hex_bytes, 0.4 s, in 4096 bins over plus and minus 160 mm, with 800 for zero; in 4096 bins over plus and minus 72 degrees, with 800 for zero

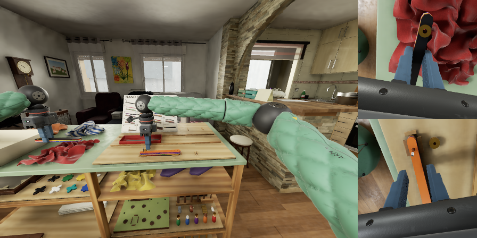R -151 300 538, 1 100 0, -9 0 100, 30. L -634 263 528, 0 100 0, -8 0 100, 16. Camera 372, 0 29 96, 100 0 0

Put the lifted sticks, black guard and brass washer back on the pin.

81A80A7CA800800800BB27F98037FF800800800E67
